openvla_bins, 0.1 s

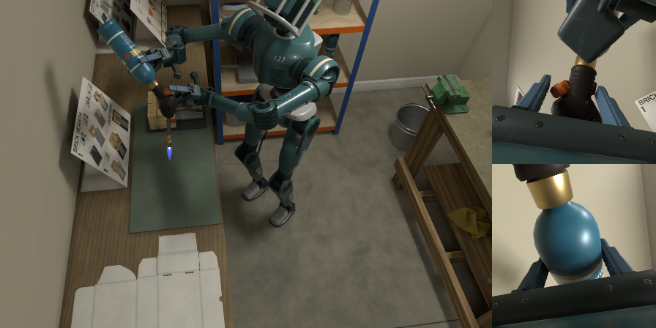R -388 -347 1462, -59 39 -71, 64 -31 -70, 73. L -293 -260 1497, -72 0 -70, -67 27 69, 71. Base. Camera 1478, 2 -59 -80

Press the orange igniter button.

128 128 128 128 128 128 127 128 128 128 128 128 128 129 128 128 128
